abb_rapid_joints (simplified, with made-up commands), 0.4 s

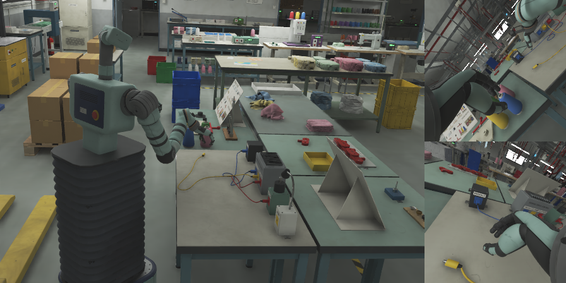R joints 26 4 -14 102 11 -123 133, 526 -212 110, 40 8 -91, 29 -96 4, 25, tips 13 20 105, 18 58 106, 3 58 105. L joints 26 49 -17 113 85 -58 0, 499 172 199, 30 -30 -91, -58 70 -42, 25, tips 13 -20 104, 18 -59 105, 3 -58 105. Torso joints 294. Base. Camera -1151 -1598 914, 73 59 -34, 64 -76 5
T_ROB_R: MoveAbsJ [26.4,4.4,-13.8,101.7,11.4,-123.2,133.2], v10, fine, tool0;
T_ROB_R: g_MoveTo 24.8;
T_ROB_R: Set_thumb [12.7,20.5,104.6];
T_ROB_R: Set_index [17.8,58.0,105.5];
T_ROB_R: Set_middle [3.2,57.7,104.9];
T_ROB_L: MoveAbsJ [26.1,48.8,-17.2,112.5,84.9,-57.6,0.0], v10, fine, tool0;
T_ROB_L: g_MoveTo 25.2;
T_ROB_L: Set_thumb [13.0,-20.4,104.4];
T_ROB_L: Set_index [18.1,-58.5,105.4];
T_ROB_L: Set_middle [3.5,-57.9,105.2];
Set_torso [294.0];
Set_base [0.0,0.0,0.0];

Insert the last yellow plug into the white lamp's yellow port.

T_ROB_R: MoveAbsJ [29.1,6.2,-22.5,98.4,9.9,-116.5,131.1], v150, fine, tool0;
T_ROB_R: g_MoveTo 24.6;
T_ROB_R: Set_thumb [12.9,20.5,104.6];
T_ROB_R: Set_index [17.5,57.5,105.5];
T_ROB_R: Set_middle [3.1,57.6,105.0];
T_ROB_L: MoveAbsJ [26.1,48.8,-17.2,112.6,84.9,-57.6,0.1], v10, fine, tool0;
T_ROB_L: g_MoveTo 25.4;
T_ROB_L: Set_thumb [12.7,-19.7,105.1];
T_ROB_L: Set_index [17.8,-58.7,105.5];
T_ROB_L: Set_middle [3.5,-57.9,105.3];
